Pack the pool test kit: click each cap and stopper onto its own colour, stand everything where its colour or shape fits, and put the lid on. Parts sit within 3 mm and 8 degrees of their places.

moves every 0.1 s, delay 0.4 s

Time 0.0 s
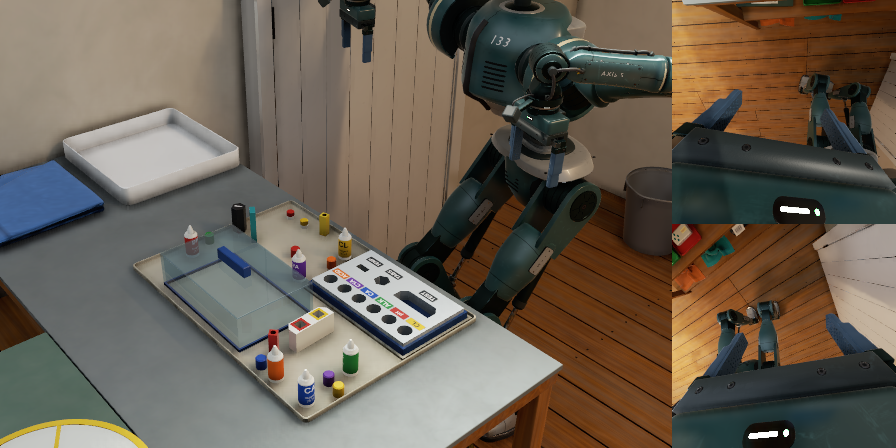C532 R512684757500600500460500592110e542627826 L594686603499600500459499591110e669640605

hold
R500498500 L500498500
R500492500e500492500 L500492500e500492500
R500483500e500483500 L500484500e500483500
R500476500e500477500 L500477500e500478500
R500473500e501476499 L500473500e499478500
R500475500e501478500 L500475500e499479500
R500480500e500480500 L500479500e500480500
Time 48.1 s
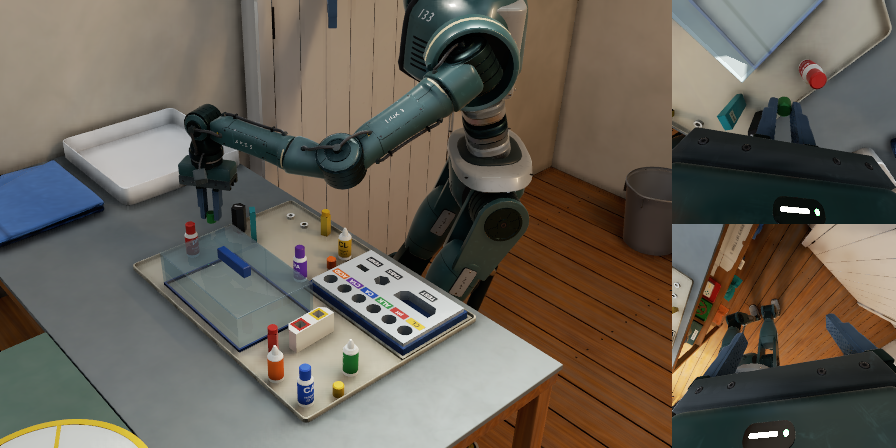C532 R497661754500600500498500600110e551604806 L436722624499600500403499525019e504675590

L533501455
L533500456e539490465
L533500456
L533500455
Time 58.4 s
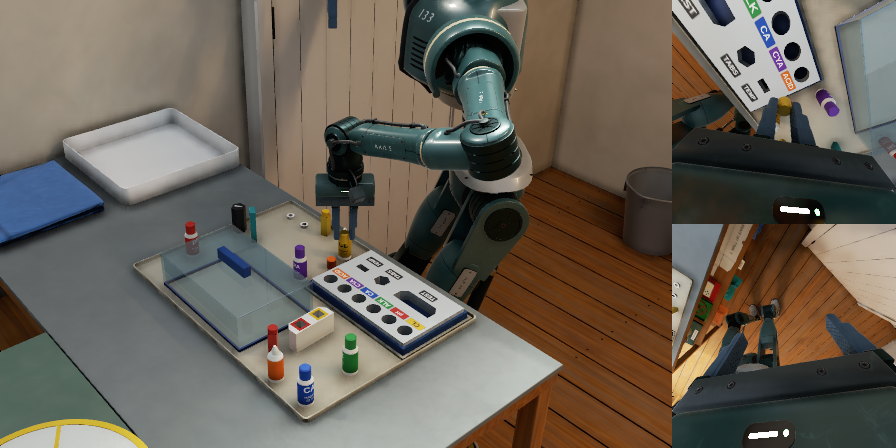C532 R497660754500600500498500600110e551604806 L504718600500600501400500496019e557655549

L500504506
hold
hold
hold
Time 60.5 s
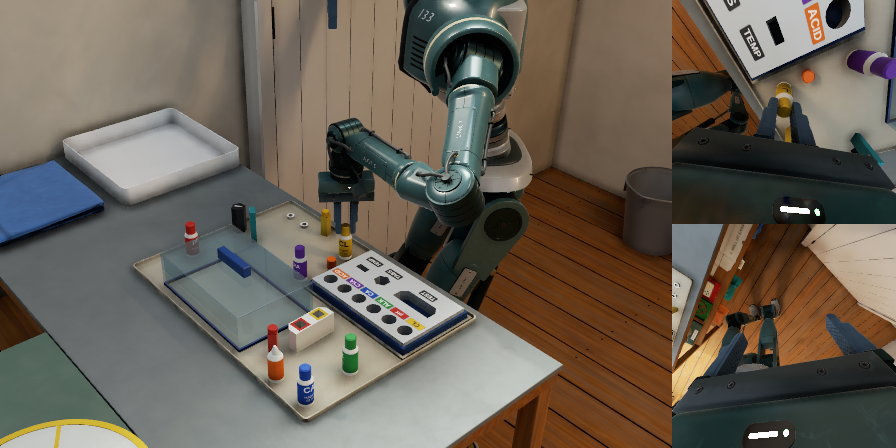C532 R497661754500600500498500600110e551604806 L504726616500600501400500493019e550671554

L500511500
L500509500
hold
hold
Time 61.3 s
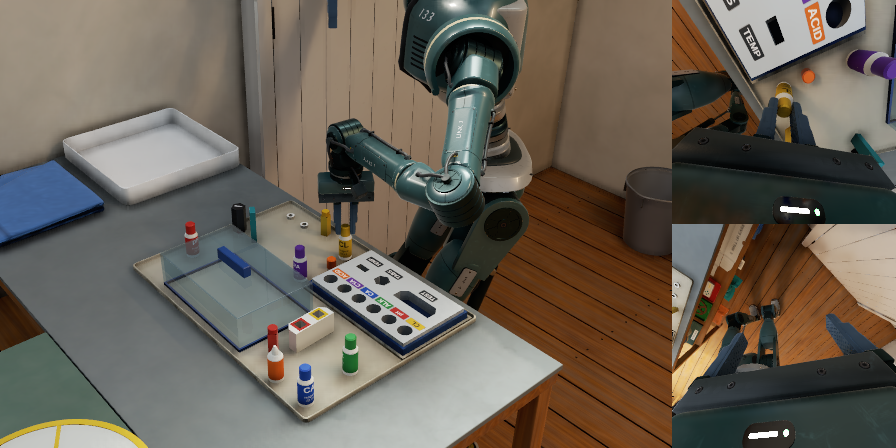C532 R497660754500600500498500600110e551604806 L504728616500600501400500493019e550672555

L500496500
L500485500
L498475497500498500500
L492470490500493500500
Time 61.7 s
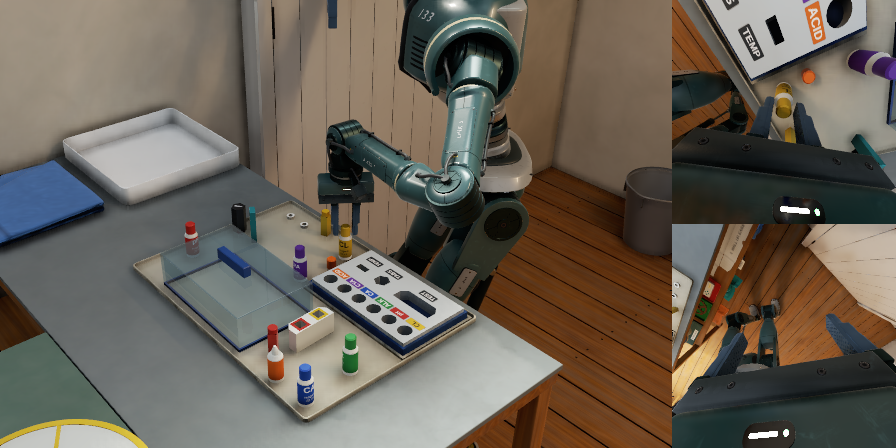C532 R497661754500600500498500600110e551604806 L504729616500600501400500493029e550672555

L487475483500488500500
L485494479500485500500
L486512480500485500500
L491523487500487500500
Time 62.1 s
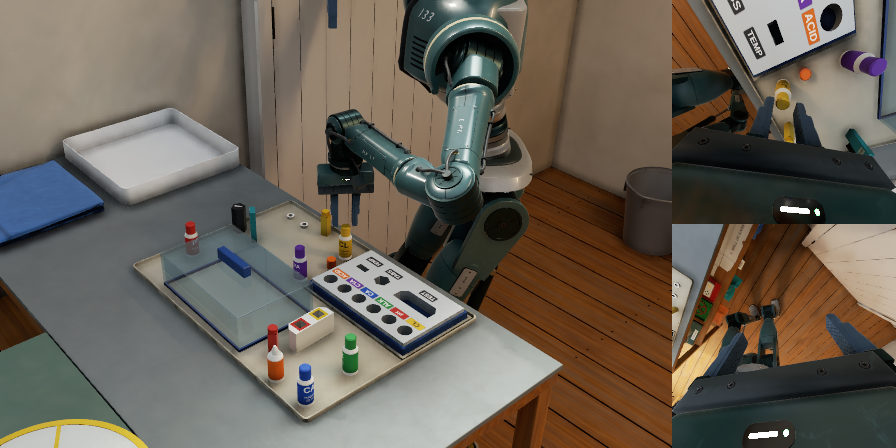C532 R497661754500600500498500600110e551604806 L503720614500600501401500488029e549669554

L497525495500490500500
L499519500500493500500
L500510500
L500503500500499500500
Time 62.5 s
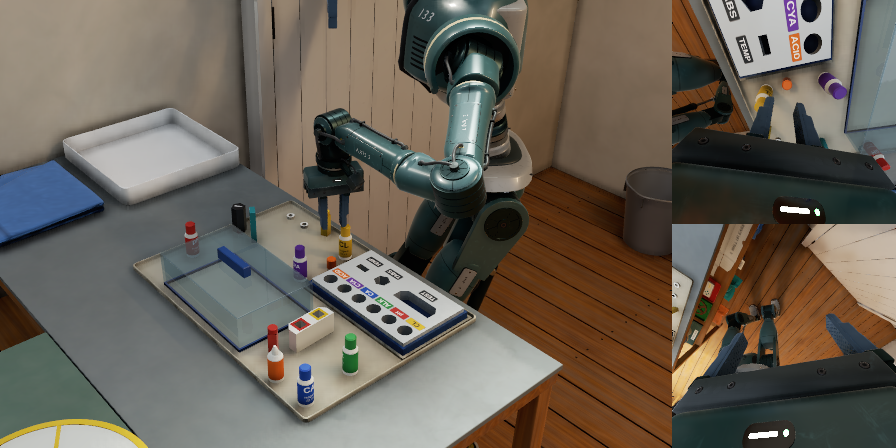C532 R497661754500600500498500600110e551604806 L498721607500600501405500470029e551666552

L500501500
hold
hold
L500504500
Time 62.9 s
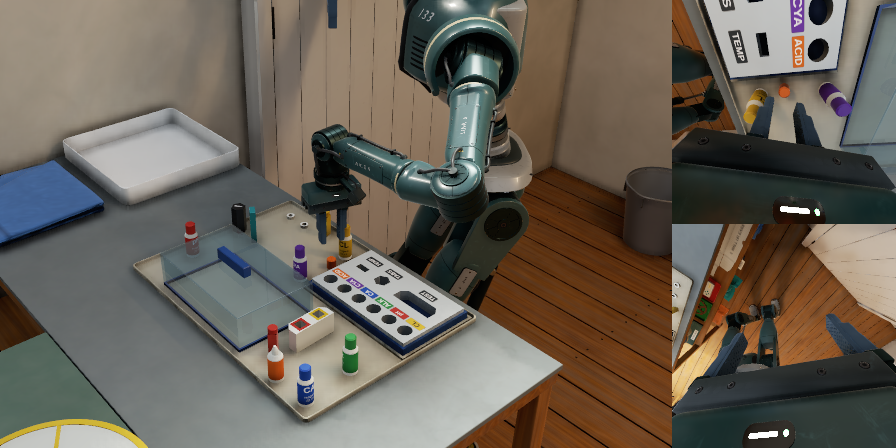C532 R497661754500600500498500600110e551604806 L497728606500600501408501462029e552669553

L500509500
L500520500
L500528500
L501530500
L500524500499500501500
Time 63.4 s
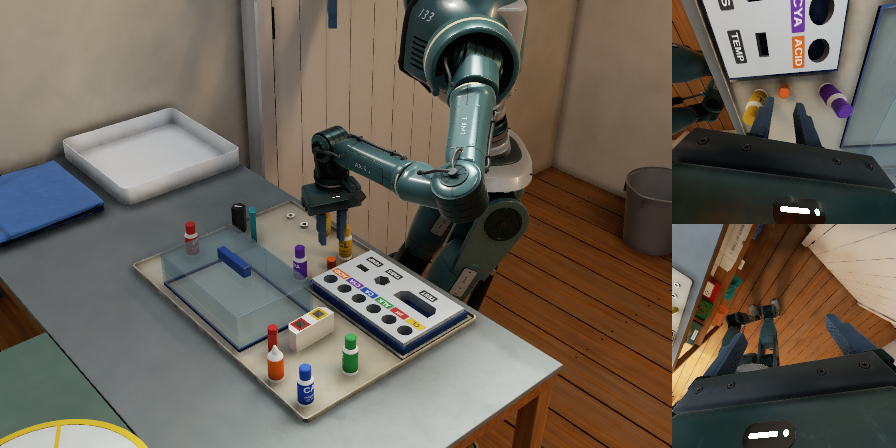C532 R497661754500600500498500600110e551604806 L497729606500600501408500462029e552669553

L500514500
hold
hold
hold
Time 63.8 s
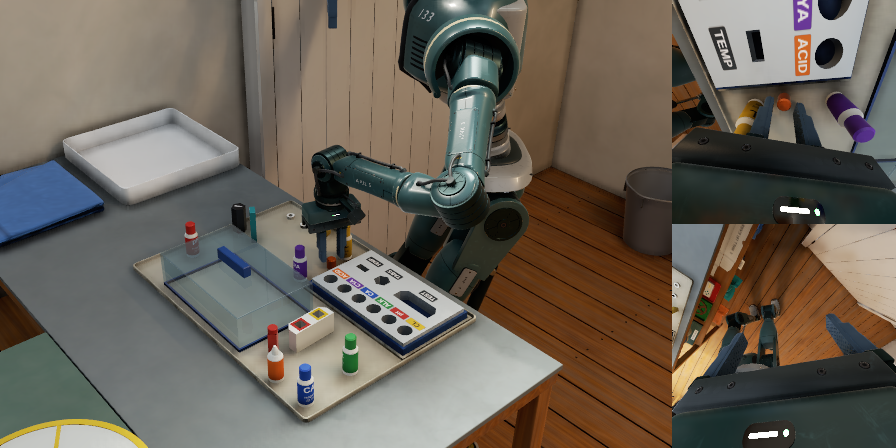C532 R497661754500600500498500600110e551604806 L497741607500600501408500462029e552674555

L500500500500500500471
hold
hold
hold
hold
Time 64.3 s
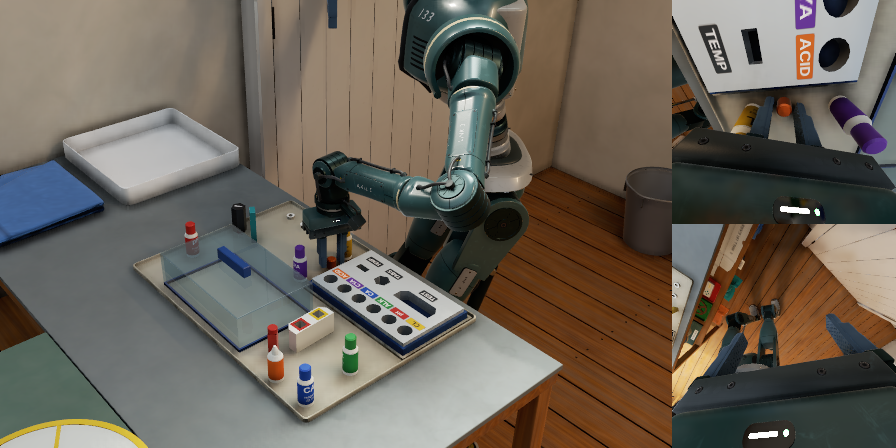C532 R497661754500600500498500600110e551604806 L497742607499600501408500462026e553675555

hold
L500492500
L500479500e497488495
L498467494500501500500
L496462484500503499500
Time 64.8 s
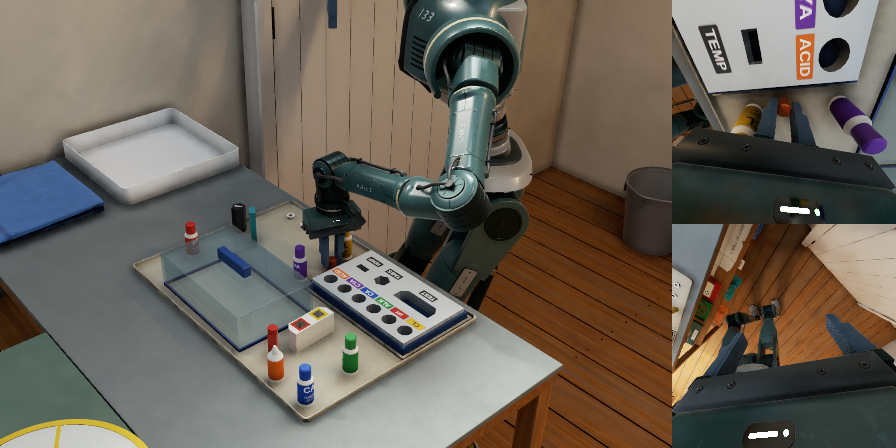C532 R497661754500600500498500600110e551604806 L497742607499600501408500462019e553675555

L493463473501504499500
L490470462500505500500
L488478456500505500500
L487484453500505500500
